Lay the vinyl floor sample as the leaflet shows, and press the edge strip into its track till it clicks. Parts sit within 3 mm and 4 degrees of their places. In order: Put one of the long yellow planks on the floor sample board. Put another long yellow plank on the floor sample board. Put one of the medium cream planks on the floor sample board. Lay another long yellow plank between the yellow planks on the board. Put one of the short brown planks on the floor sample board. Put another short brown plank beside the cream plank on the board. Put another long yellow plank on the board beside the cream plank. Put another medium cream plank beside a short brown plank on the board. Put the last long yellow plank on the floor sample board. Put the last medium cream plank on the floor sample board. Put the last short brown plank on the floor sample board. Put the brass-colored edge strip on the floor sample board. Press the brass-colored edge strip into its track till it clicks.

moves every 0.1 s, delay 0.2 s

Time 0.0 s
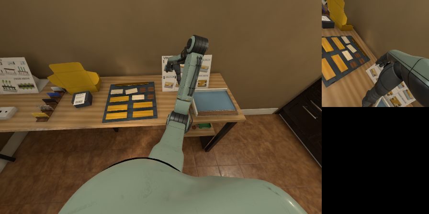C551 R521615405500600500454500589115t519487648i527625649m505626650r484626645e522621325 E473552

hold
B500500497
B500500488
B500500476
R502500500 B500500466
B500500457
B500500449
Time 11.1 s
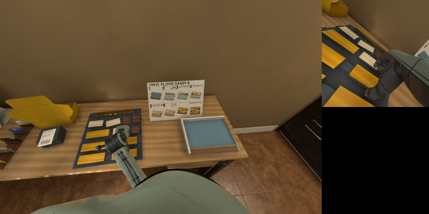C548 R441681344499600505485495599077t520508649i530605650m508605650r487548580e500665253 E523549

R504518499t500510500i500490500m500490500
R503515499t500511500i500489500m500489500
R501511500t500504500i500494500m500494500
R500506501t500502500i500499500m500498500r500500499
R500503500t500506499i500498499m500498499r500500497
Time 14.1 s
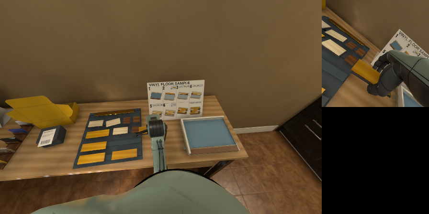C548 R490665354498600505485495599052t520520649i531592650m508592650r486552567e506665257 E523549

R551495511
R551496510
R551497510
R551497511
R551498511
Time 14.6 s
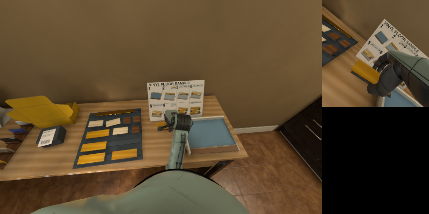C548 R518662360499600505485495599052t520520649i531592650m508592650r486552567e513663265 E523549

R550499511
R551500511
R551502510501501499500
R550505510502501500500
R542511508503500500500
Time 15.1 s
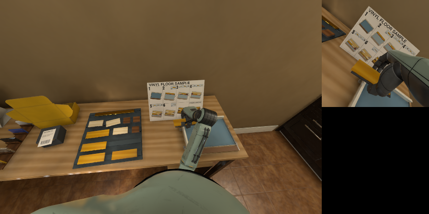C548 R546661366499600505485495599052t520520649i531592650m508592650r486552567e524659275 E523549

R531518505505500500500
R517520502505501500500
R506517500504501499500
R500511500503500499500
hold
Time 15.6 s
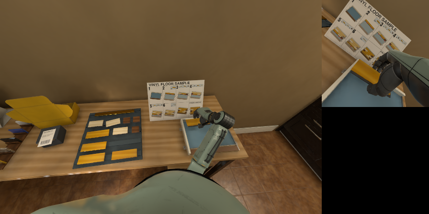C548 R566669370497599510486489598052t520520649i531592650m508592650r486552567e531657276 E523549

hold
hold
hold
hold
hold
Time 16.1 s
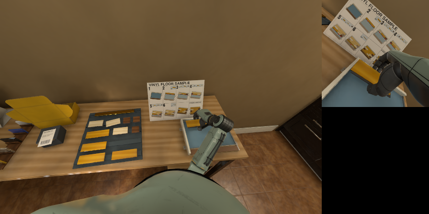C548 R566671370498599513486487598052t520520649i531592650m508592650r486552567e530658274 E523549

hold
R499507500498501500500
R499515500496502499500
R499519499496502499500
R499520499496502500500
R499520499497502500500
R499519500498502499500
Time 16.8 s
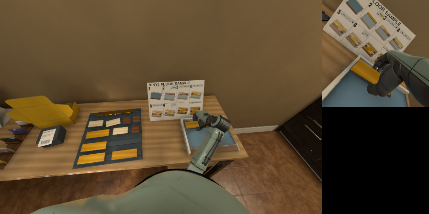C548 R566678370499600508488492599052t520520649i531592650m508592650r486552567e529659273 E523549

R499515499
R499508500500500500500t501510498i499495499m500496499
R499503500
hold
hold
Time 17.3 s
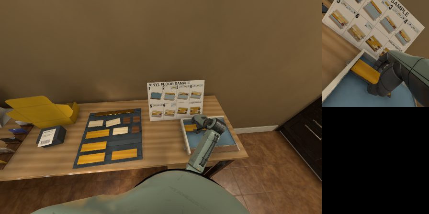C548 R565686370499600505490495599052t520520649i531592650m508592650r486552567e527660271 E523549

Rt501508500i500496500m500497500
Rt500503500i500499500m500499500
Rt500499500i500501500m500501500
R500500500
Rt500499500i500501500m500501500
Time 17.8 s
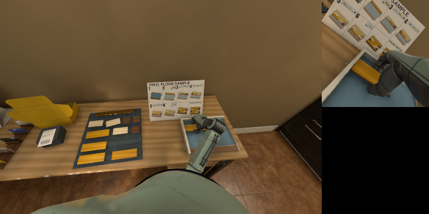C548 R565686370499600505490495599054t520519649i531593650m508593650r486552567e527660271 E523549

Rt500499500i500501500m500501500
Rt500497500i500503500m500503500r500499501
Ri500503500m500503500r500498506
Rr501497508
Rm500501500r501497508
R500499500501500500500r500499506
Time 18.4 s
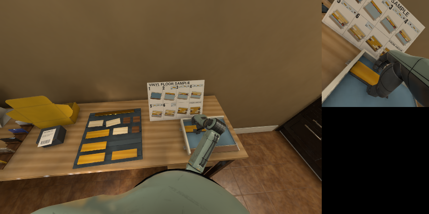C548 R565686370499600505490495599060t520516648i531595650m508595650r486551569e527660271 E523549

R503496498508500501500r500500504
R505493496515500501500r500500503
R506493496518500502500t499500500
R506494498519500502500
R506496500516500501500
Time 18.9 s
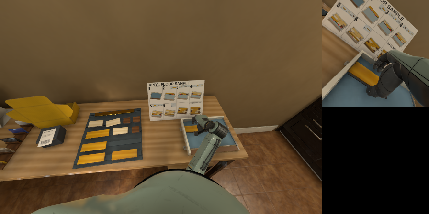C548 R566684370498599516490483598061t520516648i531596650m508596650r487549579e525661267 E523549

R503498503511500501500
R498500511506500501500
R493500518
R491500521
R491501519
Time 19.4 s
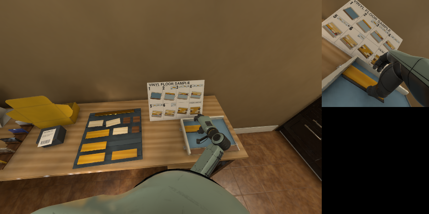C548 R568682372496592540491460591061t519516648i531596650m508596650r487548579e522663261 E523549

R492500516t501500500
R495500511
R497500506t502500501
hold
hold
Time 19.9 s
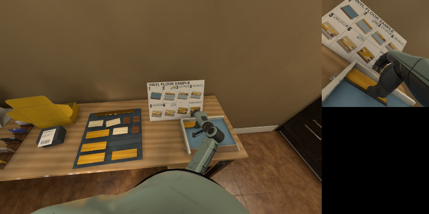C548 R564682382496592540491460591061t518516648i531596650m508596650r487548579e523662265 E523549

Rt502500500
R500500500t502500500
R500494500
R501489499
R507491492
R512499486t499500500
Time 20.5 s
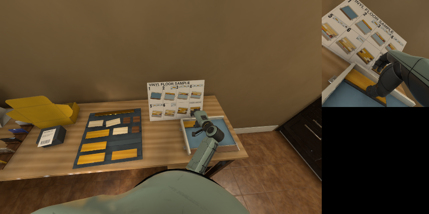C548 R564680382496591540491460591062t520515649i531596650m508596650r487548579e523662265 E523549

R509507490
R503511497
R500508504
R498503508
R497500508
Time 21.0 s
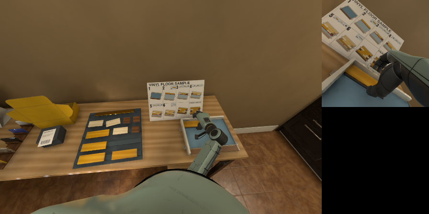C548 R567681378496591540491459591062t520515649i531596650m508596650r487548579e524662264 E523549

R495500505
R494499503
R494499503
R496500502
R497500502
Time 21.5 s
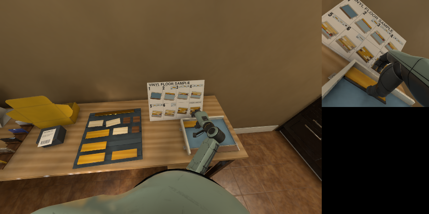C548 R565682381496591540491460591062t520515649i531596650m508596650r487548579e524662265 E523549

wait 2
R499501500
Rt501500499
R500500500
R500494500
R501488499
R507491493
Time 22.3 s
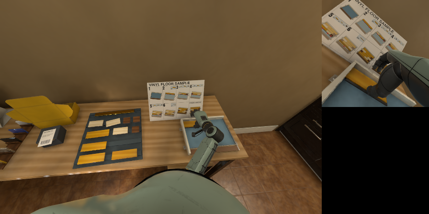C548 R564682382496591540491460591061t519516648i531596650m508596650r487548579e523662265 E523549

R511499487t500500501
R509507490
R503511497
R500508504
R498503508
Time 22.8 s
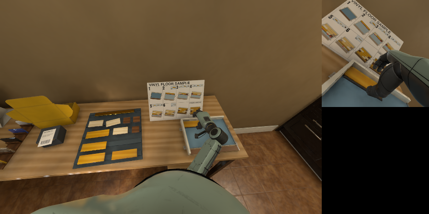C548 R567680378496591541491459591062t520515649i531596650m508596650r487548579e524662264 E523549

R497500507
R495500504
R494499503
R494499503
R496500503
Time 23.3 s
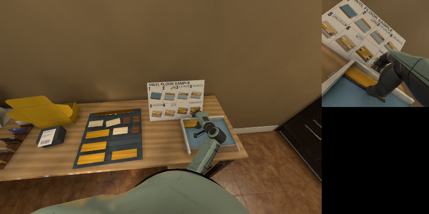C548 R566682381496591540491460591061t520515649i531596650m508596650r487548579e524662265 E523549

R497500502
hold
hold
hold
R500494500
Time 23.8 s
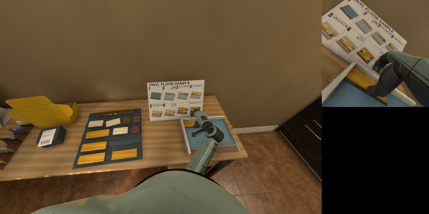C548 R564681382496591540491460591061t519515649i531596650m508596650r487548579e523662265 E523549

R501488499t500500499
R507491493
R511500488
R509507490
R503510497t500500501
R500508504
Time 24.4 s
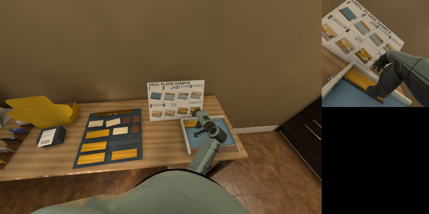C548 R566679379496591540491459591061t520516648i531596650m508596650r487548579e524662265 E523549

R499503508
R497500507
R495500504
R494500503
R494499503
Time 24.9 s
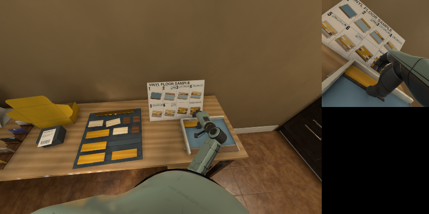C548 R566682381496591540491460591061t519516649i531596650m508596650r487548579e524662265 E523549

R495500502
R497500501
hold
hold
R500494500
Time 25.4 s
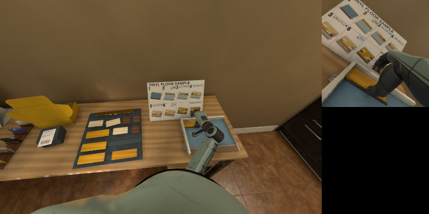C548 R564682382496591540491460591061t519516649i531596650m508596650r487548579e523662265 E523549

R501488499t501500499
R506491493
R511499488
R509507491
R503511498
